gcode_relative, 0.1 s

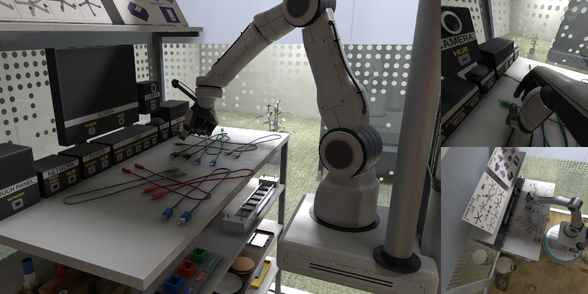R 673 -273 35, 49 7 -87, 13 -99 -1, 8, tips 24 46 154, 25 88 157, 9 62 105, -14 57 93, -30 56 85. Base. Camera 2 884 415, 39 -87 -30, -91 -41 -1

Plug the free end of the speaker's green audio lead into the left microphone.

G91 G1 X0.0 Y0.0 Z0.0 A0.0 B0.0 C0.0 S7.2
